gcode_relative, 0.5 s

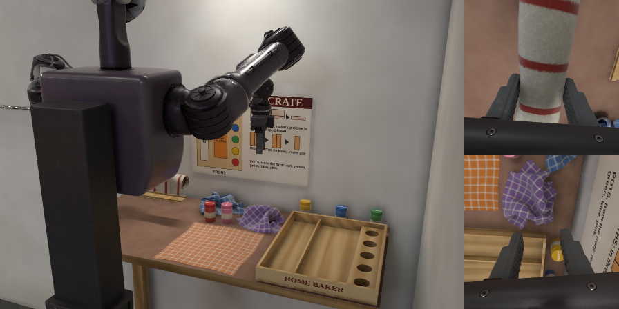R 585 -164 263, 1 -1 -100, 98 18 0, 40. L 449 227 160, 0 0 -100, 100 -1 0, 46. Base. Camera -812 -645 672, 88 37 -28, 39 -92 0

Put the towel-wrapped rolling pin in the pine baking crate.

T1 G91 G1 X0.0 Y-3.3 Z-0.4 A0.1 B0.1 C0.0 S40.2
T2 G91 G1 X-0.2 Y-3.3 Z0.7 A0.0 B0.0 C0.0 S38.3
M100 (base) -12.8 -122.9 -4.7
